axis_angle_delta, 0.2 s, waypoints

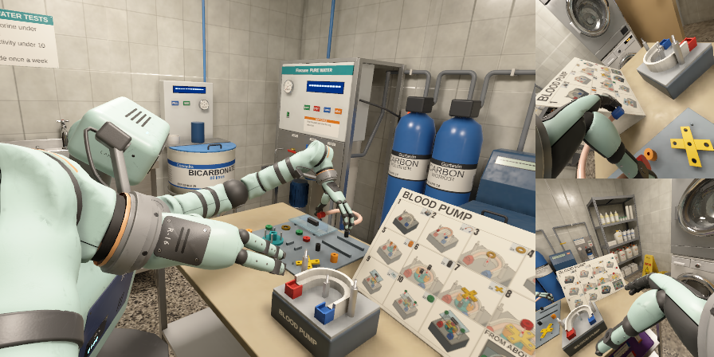R 374 -155 340, 22 80 -56, 96 -29 -4, 81, tips 13 -10 103, 18 89 104, 3 90 105. L 603 378 146, -5 -6 -100, -61 79 -2, 81, tips 13 21 98, 18 -96 99, 3 -97 101. Base. Camera 402 -474 516, 1 96 -28, 100 0 5

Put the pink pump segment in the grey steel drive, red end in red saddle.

right position: 0.0 0.0 0.0
left position: -1.5 -4.3 2.6; rotation: -0.82 0.57 0.00 1.2; thumb: 0.0 -2.3 0.7; index: -0.1 1.5 0.5; middle: 0.0 1.2 0.2
base: 0.0 0.0 0.0
